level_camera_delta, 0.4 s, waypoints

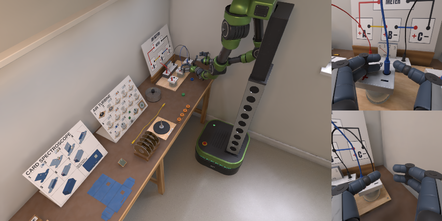R 270 1164 1768, -57 1 82, 82 -5 57, 24, tips 0 -21 129, 12 20 130, -12 20 130. L 113 1213 1663, -94 1 33, 33 6 94, 24, tips 0 21 129, 12 -20 130, -12 -20 130. Base. Camera 2138, -2 73 68, 100 2 0

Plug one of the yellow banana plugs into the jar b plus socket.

R499499500501500500501t500500500i500501500m500501500 L540500490501501500501t500501500i500499500m500500500 B500500500
